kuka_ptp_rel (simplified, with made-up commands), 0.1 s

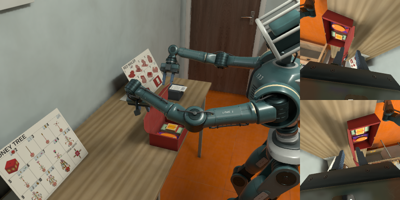R joints 78 22 -52 38 90 -94 -76, 634 -183 1023, 0 56 -83, -100 1 1, 36. L joints 80 27 -57 47 95 -92 -65, 629 183 1055, 4 -54 -84, 100 10 -2, 36. Torso joints 428. Base. Camera 137 1234 1763, 35 -80 -49, -92 -38 -3

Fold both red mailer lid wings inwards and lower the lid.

R: PTP_REL {A1 -0.57, A2 -0.36, A3 -0.04, A4 0.13, A5 -0.23, A6 0.66, A7 0.07}
L: PTP_REL {A1 -1.28, A2 -0.60, A3 0.18, A4 -0.10, A5 -0.17, A6 1.11, A7 -0.90}
